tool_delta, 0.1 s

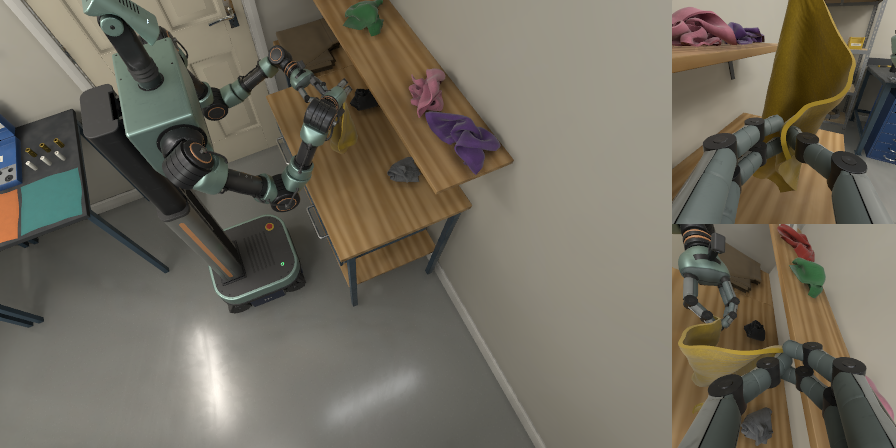R -41 884 891, 21 48 85, 73 -65 19, 0, tips 0 -1 144, 12 7 146, -12 0 145. L -114 1034 1000, 65 19 -73, -75 2 -66, 0, tips 0 9 147, 12 -9 148, -12 -6 147. Base. Camera 2148, -6 90 44, 100 6 0

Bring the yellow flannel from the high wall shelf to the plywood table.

R483489504506498508500t500520487i500484492m500488494 L502492493497492504500t500475485i500522490m500518491 B500500500
